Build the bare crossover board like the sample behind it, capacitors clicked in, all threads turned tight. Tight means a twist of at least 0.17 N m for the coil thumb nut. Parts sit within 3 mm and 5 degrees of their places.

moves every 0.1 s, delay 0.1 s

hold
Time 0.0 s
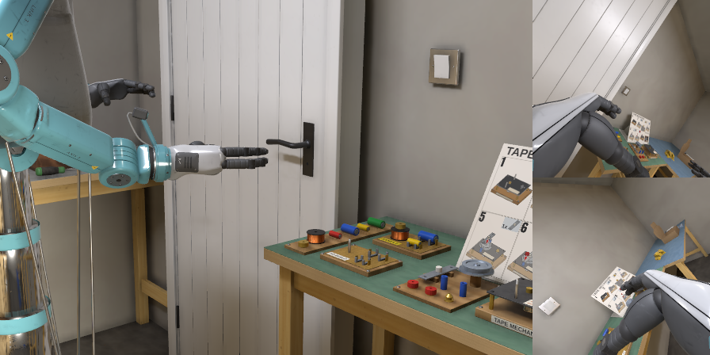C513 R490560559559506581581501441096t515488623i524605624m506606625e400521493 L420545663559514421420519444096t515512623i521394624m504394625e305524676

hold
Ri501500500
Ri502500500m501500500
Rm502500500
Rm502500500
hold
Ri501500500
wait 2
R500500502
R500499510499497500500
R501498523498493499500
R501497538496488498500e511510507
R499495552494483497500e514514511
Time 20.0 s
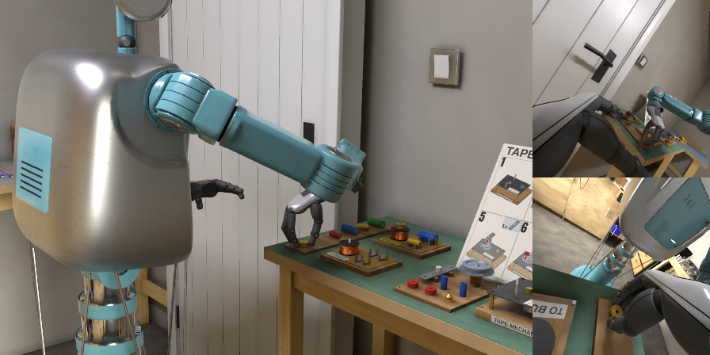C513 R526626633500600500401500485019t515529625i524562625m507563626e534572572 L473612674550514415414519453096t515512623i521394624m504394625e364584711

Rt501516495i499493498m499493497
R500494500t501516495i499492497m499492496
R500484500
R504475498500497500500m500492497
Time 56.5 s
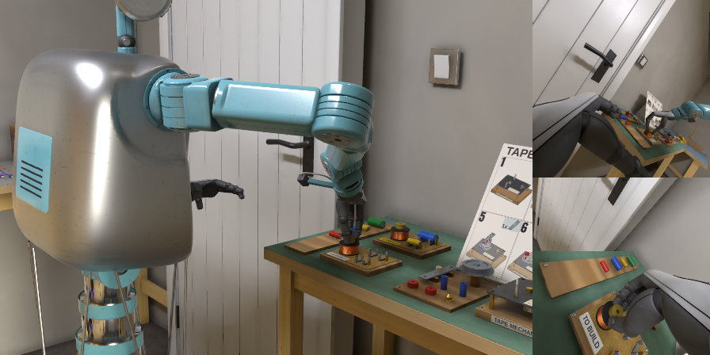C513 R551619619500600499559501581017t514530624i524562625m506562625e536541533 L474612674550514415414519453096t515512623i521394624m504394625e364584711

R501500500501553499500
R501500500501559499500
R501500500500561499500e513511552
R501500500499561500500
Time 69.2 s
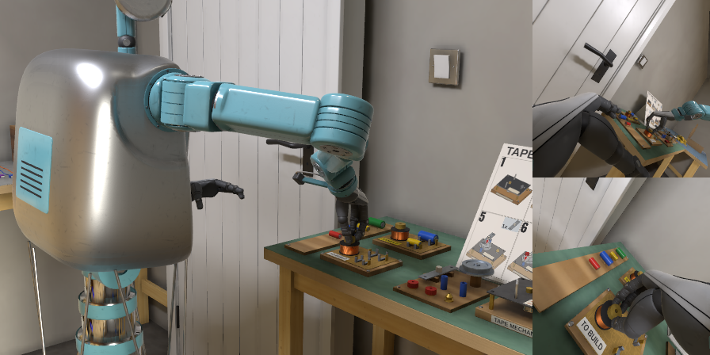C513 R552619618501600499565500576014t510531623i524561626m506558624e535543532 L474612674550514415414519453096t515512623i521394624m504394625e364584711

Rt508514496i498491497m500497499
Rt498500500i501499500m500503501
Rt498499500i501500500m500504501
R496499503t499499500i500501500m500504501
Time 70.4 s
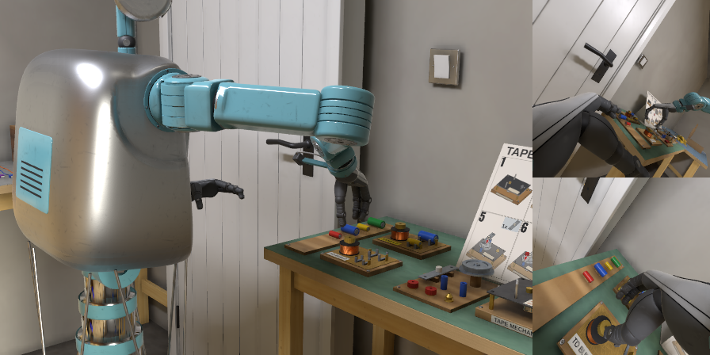C513 R552609624501600499565500576059t514510624i524584626m506583626e537539535 L473612674550514415414519453096t515512623i521394624m504394625e364585712

R500500500t501499500
Rt501500500
hold
Ri499501500m500499499
R500500500t500495501i498506501m499489496
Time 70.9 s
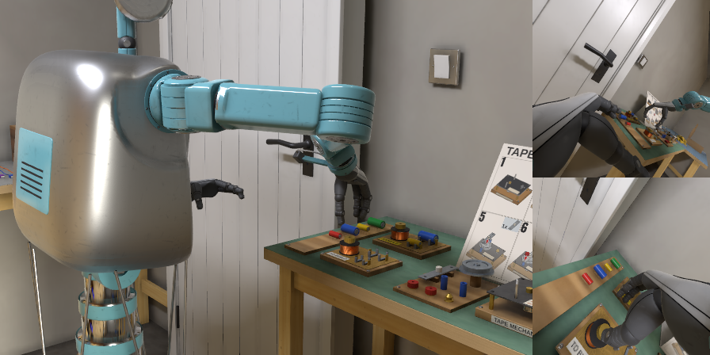C513 R552609624501600499565500576060t515509624i524584626m506584626e537539536 L473612674550514415414519453096t515512623i521394624m504394625e364585712

Rt500487501i495514501m499470480
Rt500482499i494517498m500464463
Rt500485498i494513497m501475460
hold
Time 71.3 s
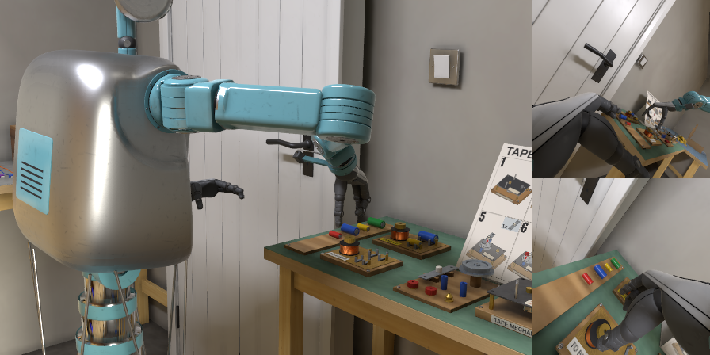C513 R552609624501600499565500576067t515492624i517601625m505546589e537539536 L473612674550514415414519453096t515512623i521394624m504394625e364585712

Rm501497490
Rm500499494
Rm500500495
R501500505500501500500t500509501i499495501
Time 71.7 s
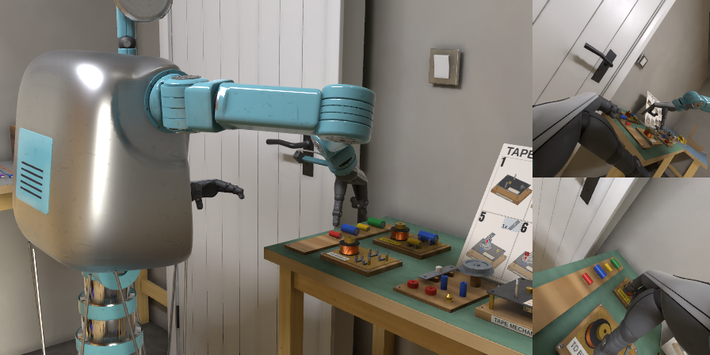C513 R552609624501600499565500576071t515488623i516606624m506543576e537539536 L473612674550514415414519453096t515512623i521394624m504394625e364585712

R504501514500503500500t500515501i499489501
R508502525500505500500t500514501i500489501
R510503535500506500500t500512500i500488500
R511504540500507500500t500512500i500487500
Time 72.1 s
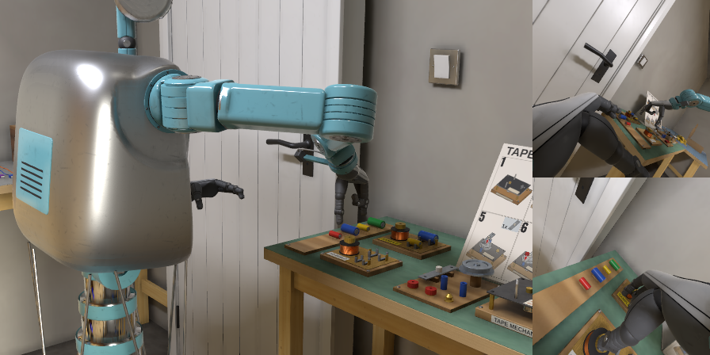C513 R554609632500600499569500573051t515503625i515594625m506544574e540540546 L474612674550514415414519453096t515512623i521394624m504394625e364585712

R512503542501508500500t500513500i500487500
R512504540501508499500t500512500i500487500e504502544
R510506536500507499500t500510500i500488500
R505509527500504499500t500508500i500489500
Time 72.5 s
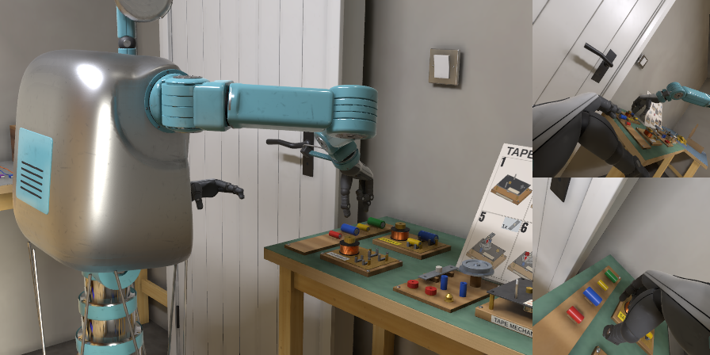C513 R559611649500600500576500565027t515518625i515577625m506544574e542541565 L474612674550514415414519453096t515512623i521394624m504394625e364584711

R500513516500502500500t500507500i500495500
R498512507t500503500i500496500
R499506502t500501499
Rt501510497i501488497m500500498
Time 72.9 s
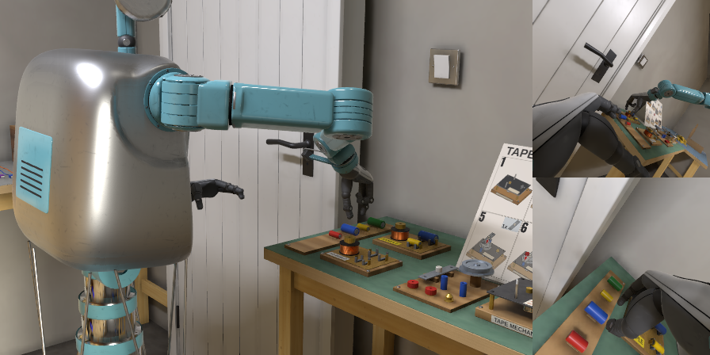C513 R560616655500600499578500562016t515525624i515568625m506543574e542544570 L474612674550514415414519453096t515512623i521394624m504394625e364584711

R500500500t500504499i500496499m499500500
Rt501510498i501492498m500500498
R499501500t499496502i499506502m500500501
R497508502501500500500
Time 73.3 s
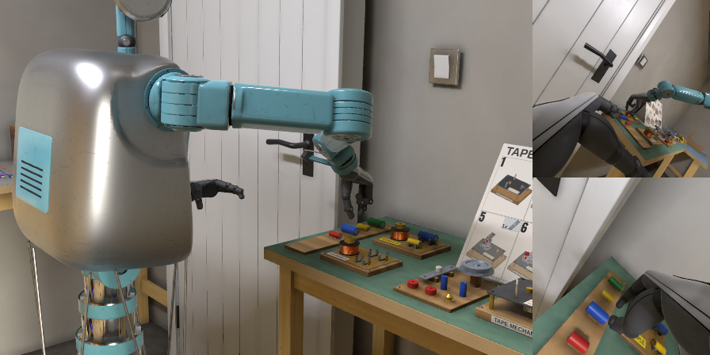C513 R560616655500600499578500562004t516533623i516561624m506543572e542544570 L474612674550514415414519453096t515512623i521394624m504394625e364584711

R496515504m500500502
R495519505t500497500
R495518506
R496515505
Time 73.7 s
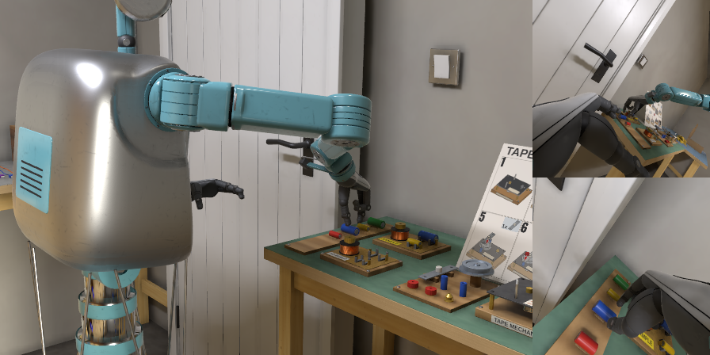C513 R558622657500600500578500562014t515527625i515567626m506543574e541549573 L474612674550514415414519453096t515512623i521394624m504394625e364584711

R497511504
hold
hold
R500500500
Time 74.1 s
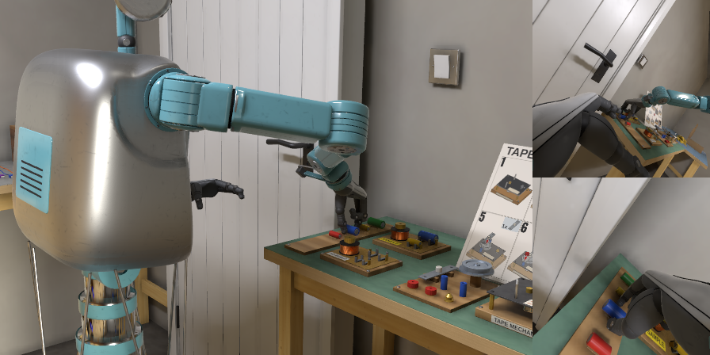C513 R557626659500600500578500562015t515526624i515568626m506543574e541550575 L473612674550514415414519453096t515512623i521394624m504394625e364584711

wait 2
Rt500505500i500493500
hold
Rt500505500i501493499
Rt500501500
Rt501505499i501493498m500500499
